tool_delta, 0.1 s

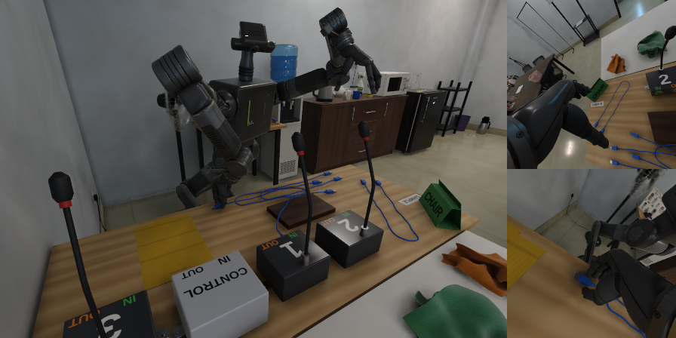R -121 487 799, -8 100 -4, -49 -1 87, 28, tips 15 25 124, 21 68 125, 4 68 126, -13 69 121, -27 71 110. L 335 95 871, 0 100 0, -81 0 58, 96, tips 15 12 123, 21 -106 124, 4 -106 125, -13 -107 122, -28 -104 102. Base. Camera 1269, 0 40 91, 100 0 0

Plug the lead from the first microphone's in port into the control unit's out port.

R500500507500500500491t500504500i500496500m500494500r500496500l500495500 L500500500 B500500500
